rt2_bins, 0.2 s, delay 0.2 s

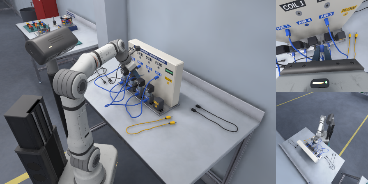R 251 432 200, 42 27 -87, 56 -83 1, 13. Base. Camera 375 -575 811, -9 81 -58, 99 12 0

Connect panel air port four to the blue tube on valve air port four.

0 134 142 121 128 128 138 255 128 128 128
